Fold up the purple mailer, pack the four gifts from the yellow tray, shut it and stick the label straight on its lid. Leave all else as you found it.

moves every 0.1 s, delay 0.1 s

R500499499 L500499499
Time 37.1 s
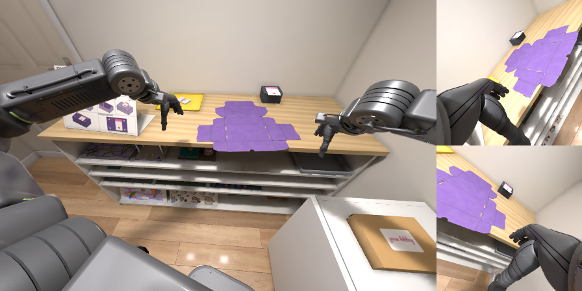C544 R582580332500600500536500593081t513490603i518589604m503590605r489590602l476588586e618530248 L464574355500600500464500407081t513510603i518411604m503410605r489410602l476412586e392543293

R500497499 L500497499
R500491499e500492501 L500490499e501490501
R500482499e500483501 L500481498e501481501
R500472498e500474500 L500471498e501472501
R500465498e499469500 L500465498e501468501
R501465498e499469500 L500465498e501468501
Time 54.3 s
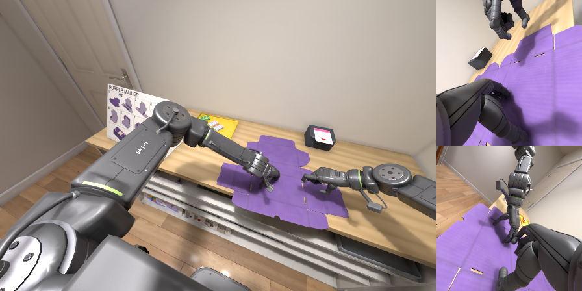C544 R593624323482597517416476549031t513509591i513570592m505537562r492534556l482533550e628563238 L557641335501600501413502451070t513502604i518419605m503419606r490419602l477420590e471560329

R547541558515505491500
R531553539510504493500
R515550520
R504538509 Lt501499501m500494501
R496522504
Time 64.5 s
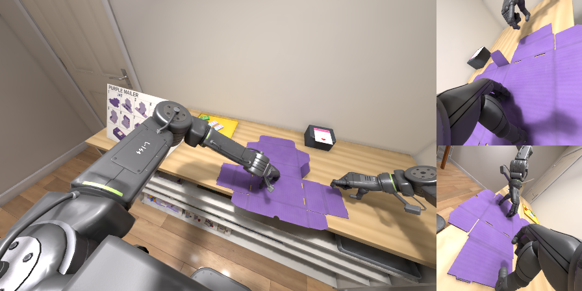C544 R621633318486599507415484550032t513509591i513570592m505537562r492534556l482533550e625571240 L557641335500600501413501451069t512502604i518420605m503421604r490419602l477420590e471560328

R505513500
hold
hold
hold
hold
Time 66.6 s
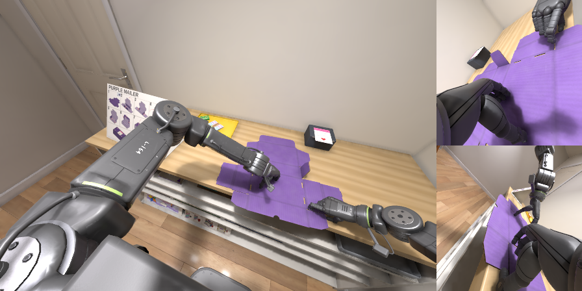C544 R596643303488596524417477550033t511508591i513570592m505537562r492534556l482533550e629572219 L557641335500600501413501451069t512501604i518420605m503420604r490419602l477420590e471560329

hold
Rt503502500
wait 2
R499504501498500497500t504503500
R501505500495500493500t504503499
R500506500493500489500
R498506501492500488500
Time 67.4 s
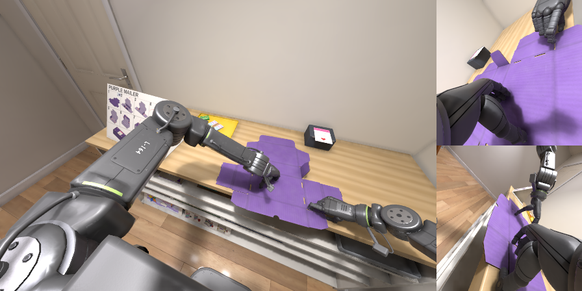C544 R596643303490597522416480550031t512509591i513570592m505537562r492534556l482533550e629571219 L557641335500600501413501451069t512502604i518420605m503420604r490419602l477420590e471560329

R495505501
R493503502
R492503502
R492502502t503500500
R492500501502500503500
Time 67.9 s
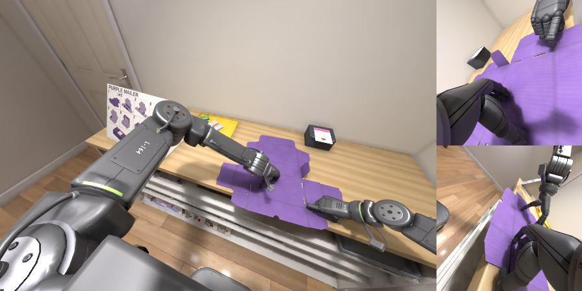C544 R596644303501599516414493551031t513509591i513570592m505537562r492534556l482533550e630569222 L557641335500600501413501451069t512502604i518420605m503420604r490419602l477420590e471560329

R494497501504500507500t503501500
R497493500507500511500
R499490499508501513500t502503499
R500490500507501511500t501503499
R499493500
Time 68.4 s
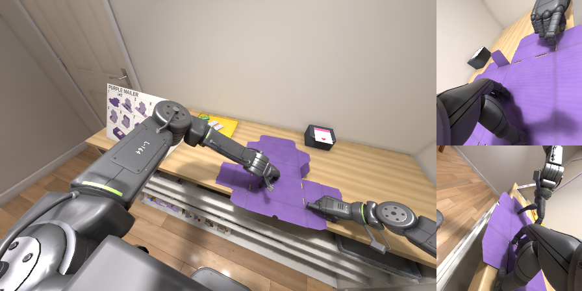C544 R595642303493598520415483550033t514508592i513570592m505537562r492534556l482533550e630570220 L557641335501600501413501451070t511503604i518420605m503421604r490419602l477420590e471560329

Rt500503499
Rt499503499
hold
hold
R497497502499501501500t499503498 L498509499
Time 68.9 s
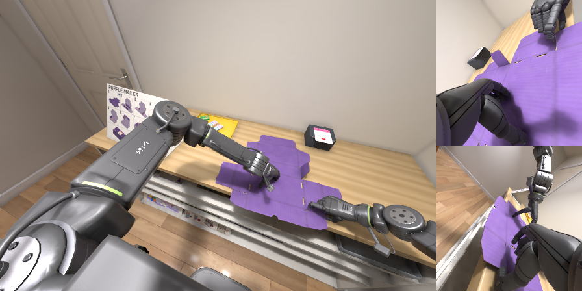C544 R595641303487596524417476550032t514509591i513570592m505537562r492534556l482533550e629571218 L557641335501600501413501451070t511503604i518420605m503421604r490419602l477420590e471560329

R496495503498501501500e500497505 L498510499
R495492503498501501500t499503498e501494504
R494490503498501501500t498503498
R492487504498500502500
R490485505498500502500
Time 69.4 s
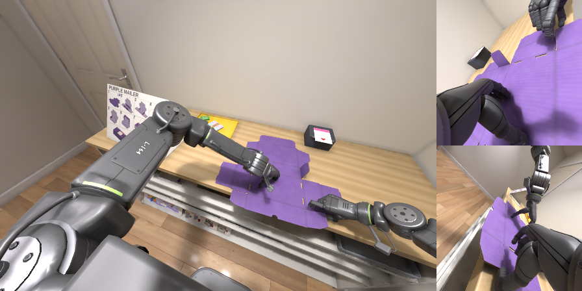C544 R595639304486596522418476552032t513509591i513570592m505537562r492534556l482533550e630570219 L557641336501600501413501451070t511503604i517420605m502421604r490419602l477420590e471560329

R486480506497499502500
R480476508497499502500
R471476511496499503500
R462480514495498504500
R456491516495498504500t499503499
